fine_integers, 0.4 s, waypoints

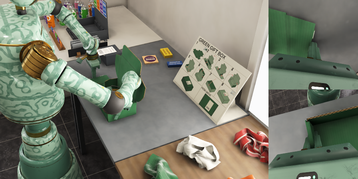R 359 -142 846, -44 0 -90, 0 100 1, 9. L 391 262 836, 0 -3 -100, 0 100 -3, 0. Base. Camera -75 -1302 1903, 34 73 -59, 90 -43 -1
35925,-14180,84621,34,-26843,-78,889,39118,26165,83574,0,-31388,470,0,0,0,0

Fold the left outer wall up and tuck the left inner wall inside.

35693,-14266,83933,-30,-26635,-183,0,39150,24796,86759,34,-30904,5421,0,-6,0,5
